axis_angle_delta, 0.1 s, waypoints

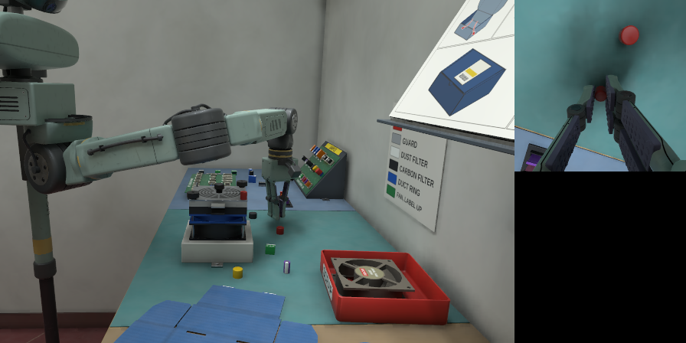R 723 156 37, 0 0 -100, -91 -42 0, 13. Base. Camera 592 -880 366, 7 98 -21, 100 -6 3

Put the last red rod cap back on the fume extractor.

position: -0.4 -0.3 2.2; rotation: -0.08 0.08 -0.99 0.9; gripper: 0.8
base: 0.0 0.0 0.0
